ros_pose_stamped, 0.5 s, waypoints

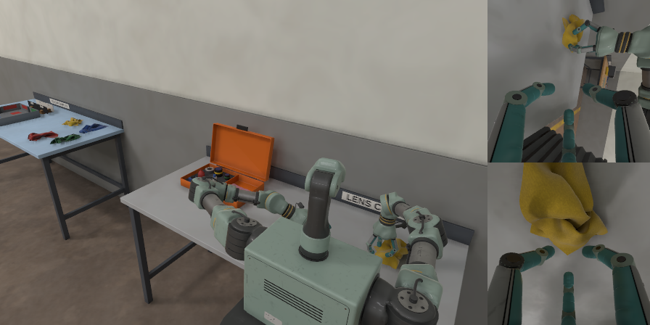R 651 -36 54, 6 2 -100, -94 -34 -6, 49, tips 0 -33 146, 28 16 146, -28 16 146. L 471 148 159, 36 -79 -50, 61 -21 77, 50, tips 0 33 146, 29 -16 147, -29 -16 147. Base. Camera -548 -226 966, 72 54 -43, 60 -80 1
right_pose: {position: {x: 0.6507, y: -0.0362, z: 0.0537}, orientation: {x: -0.819, y: 0.573, z: -0.019, w: 0.024}}
right_gripper: {position: 0.0494}
right_thumb: {thumb_x: 0.0000, thumb_y: -0.0334, thumb_z: 0.1461}
right_index: {index_x: 0.0282, index_y: 0.0159, index_z: 0.1457}
right_middle: {middle_x: -0.0281, middle_y: 0.0159, middle_z: 0.1457}
left_pose: {position: {x: 0.4709, y: 0.1484, z: 0.1593}, orientation: {x: 0.778, y: 0.380, z: -0.016, w: 0.500}}
left_gripper: {position: 0.0501}
left_thumb: {thumb_x: 0.0000, thumb_y: 0.0332, thumb_z: 0.1464}
left_index: {index_x: 0.0286, index_y: -0.0164, index_z: 0.1467}
left_middle: {middle_x: -0.0288, middle_y: -0.0163, middle_z: 0.1470}
base: {forward: 0.0000, left: 0.0000, turn_left: 0.000}

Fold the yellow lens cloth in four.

right_pose: {position: {x: 0.6520, y: -0.0376, z: 0.0130}, orientation: {x: -0.823, y: 0.568, z: -0.011, w: 0.015}}
right_gripper: {position: 0.0556}
right_thumb: {thumb_x: 0.0000, thumb_y: -0.0361, thumb_z: 0.1467}
right_index: {index_x: 0.0313, index_y: 0.0174, index_z: 0.1463}
right_middle: {middle_x: -0.0311, middle_y: 0.0173, middle_z: 0.1463}
left_pose: {position: {x: 0.4707, y: 0.1482, z: 0.1593}, orientation: {x: 0.778, y: 0.380, z: -0.016, w: 0.500}}
left_gripper: {position: 0.0503}
left_index: {index_x: 0.0290, index_y: -0.0167, index_z: 0.1468}
left_middle: {middle_x: -0.0289, middle_y: -0.0163, middle_z: 0.1469}
base: {forward: 0.0000, left: -0.0001, turn_left: 0.000}
